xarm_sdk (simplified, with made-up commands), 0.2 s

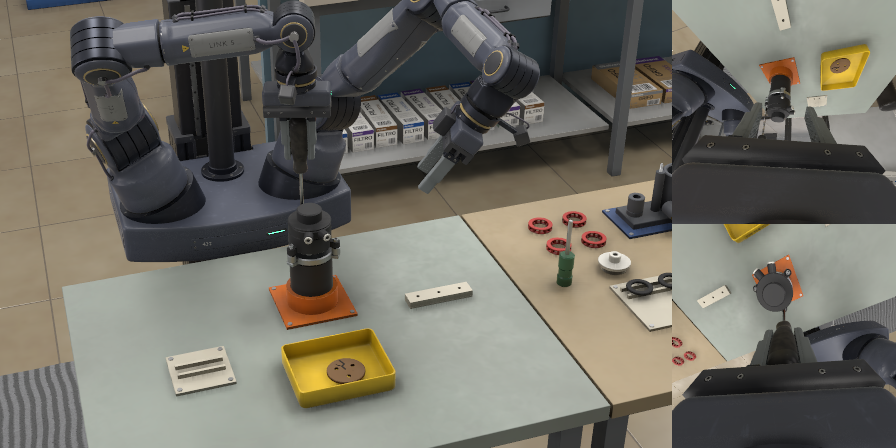R 363 66 285, 1 0 -100, -33 -94 -1, 29. L 486 250 269, -19 -54 -82, 94 -34 0, 61. Base. Camera 1968 -352 1146, -82 24 -52, 30 95 -2
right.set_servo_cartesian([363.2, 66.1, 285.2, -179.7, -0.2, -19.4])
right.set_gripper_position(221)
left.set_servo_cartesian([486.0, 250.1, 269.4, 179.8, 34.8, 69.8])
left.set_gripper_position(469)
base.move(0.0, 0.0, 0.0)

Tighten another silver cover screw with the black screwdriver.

right.set_servo_cartesian([363.7, 66.3, 282.6, -179.8, -0.2, -21.4])
right.set_gripper_position(144)
left.set_servo_cartesian([486.1, 250.3, 269.5, 179.8, 34.8, 69.7])
base.move(-0.1, 0.0, 0.0)
